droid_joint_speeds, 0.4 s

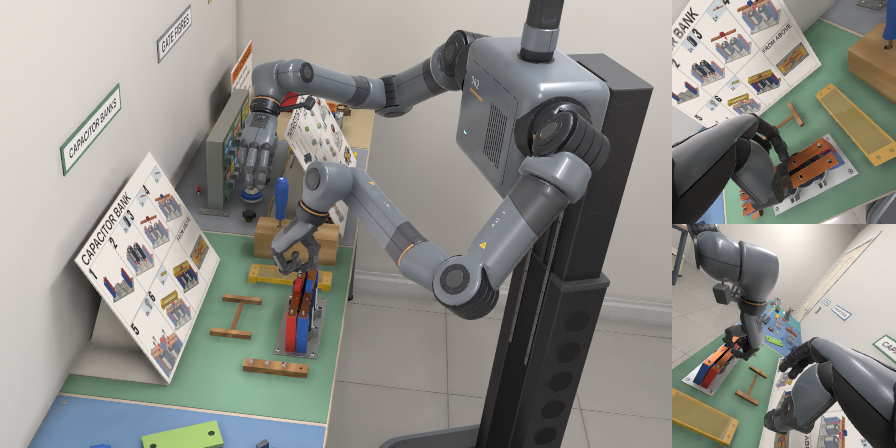R joints 14 50 -8 119 83 -71 -30, 527 -190 244, 9 19 -98, 42 88 21, 59, tips 17 9 124, 27 84 125, 6 84 125, -13 40 66. L joints 37 24 -60 107 25 -93 56, 476 -17 114, -27 16 -95, -92 23 30, 0, tips 17 -36 107, 24 -52 109, 6 -44 68, -13 -41 60. Torso joints 802. Base. Camera 799 1281 1056, -25 -82 -52, -97 25 6

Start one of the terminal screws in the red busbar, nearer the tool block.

[0.00, 0.00, 0.00, 0.00, 0.00, 0.00, 0.00, 0.39, 0.000, 0.000, 0.000, 0.000, 0.000, 0.000, 0.000, 0.000, 0.000, 0.000, 0.000, 0.000, -0.03, 0.01, -0.05, 0.03, -0.11, 0.05, 0.04, 1.00, 0.000, 0.000, 0.000, 0.000, 0.000, 0.000, 0.000, 0.000, 0.000, 0.000, 0.000, 0.000, 0.000, 0.000, 0.000, 0.000]
